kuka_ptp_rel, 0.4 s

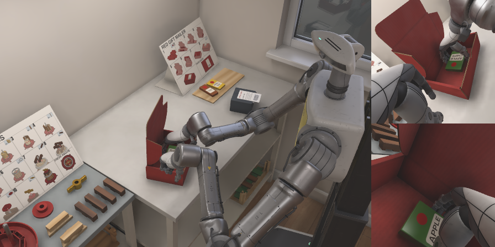R joints 30 13 -44 99 2 -85 50, 630 -32 20, 0 0 -100, 100 8 0, 82, tips 11 2 134, 25 100 136, 7 100 136, -12 100 131. L joints 29 48 -37 130 43 -78 29, 555 173 127, 0 0 -100, -81 59 0, 16, tips 15 -28 134, 16 -73 135, 7 -47 80, -11 -43 72. Torso joints 763. Base. Camera 188 1140 1257, 24 -73 -64, -95 -32 1

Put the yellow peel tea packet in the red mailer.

R: PTP_REL {A1 4.16, A2 0.29, A3 2.64, A4 6.29, A5 3.48, A6 -9.22, A7 -0.94}
R: GRIP(82.6)
R: SET_ring({ring_x 0.0, ring_y 0.9, ring_z 0.0})
L: PTP_REL {A1 -0.05, A2 -0.01, A3 -0.02, A4 -0.03, A5 -0.05, A6 0.05, A7 -0.03}
L: GRIP(16.1)
